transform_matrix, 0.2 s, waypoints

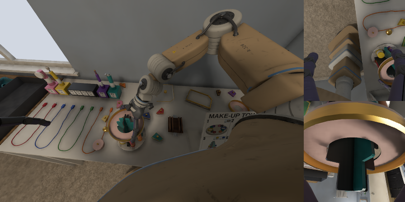R 334 -32 158, 4 55 -83, -100 6 0, 126, tips 0 -92 135, 0 89 136. L 309 229 321, 0 0 -100, 76 -65 0, 126, tips 0 75 146, 0 -74 147. Base. Head -29 52. Camera 86 -36 610, 54 -30 -79, -48 -88 0
right matrix: -0.049 -0.998 0.035 0.334 -0.830 0.060 0.554 -0.032 -0.555 -0.002 -0.832 0.158; gripper: 0.126; thumb: 0.000 -0.092 0.135; index: 0.000 0.089 0.136
left matrix: 0.647 0.763 -0.001 0.309 0.763 -0.647 0.000 0.229 -0.001 0.000 -1.000 0.321; gripper: 0.126; thumb: 0.000 0.075 0.146; index: 0.000 -0.074 0.147
base: 0.000 0.000 0.000
head: -0.499 0.901

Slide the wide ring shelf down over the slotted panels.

right matrix: -0.051 -0.998 0.035 0.335 -0.835 0.061 0.547 -0.033 -0.548 -0.001 -0.836 0.138; thumb: 0.000 -0.076 0.143; index: 0.000 0.066 0.146
left matrix: 0.655 0.756 0.002 0.309 0.756 -0.655 0.003 0.230 0.003 -0.001 -1.000 0.321
head: -0.489 0.899
